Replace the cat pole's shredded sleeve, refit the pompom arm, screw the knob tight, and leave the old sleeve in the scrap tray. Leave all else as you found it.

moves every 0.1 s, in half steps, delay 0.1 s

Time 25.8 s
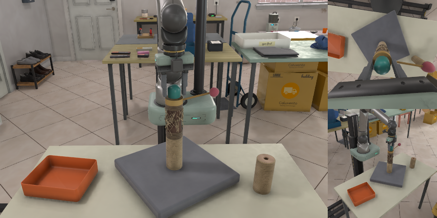C525 R508587460500600500598500519051e503507547

R500502500500512500500e537498502
R502498501500512500500e538500500
R497500501500512500500e536502499
R498500499500512500500e536502499
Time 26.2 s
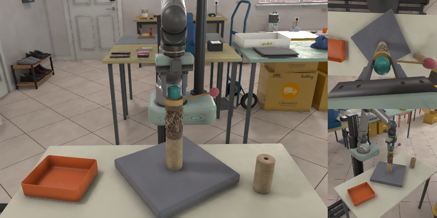C525 R508587460500600500600500510051e510507547

R500500500500514500500e537502497
R500500500500514500500e537504497
R500498500499510502500e531504500
hold
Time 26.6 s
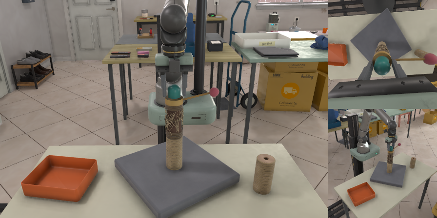C525 R508587460501600500600499500051e518507547

hold
hold
R500500500500500500460
R500500500500500500460
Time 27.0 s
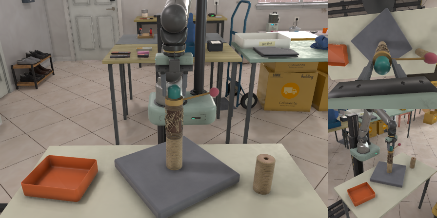C525 R508587460500600500600500499042e519508547

R500500500500500500460
R500500500500500500490
R500500500500484500490
R500500500500450500490
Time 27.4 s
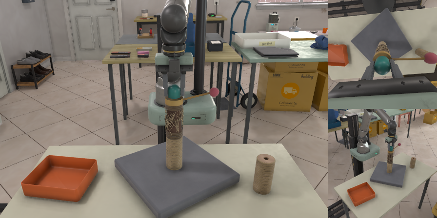C525 R508587460500600500600500501040e519508547

R500500500500420500500
R500500500500402500500
R500498500500394500500
R500498500500392500500
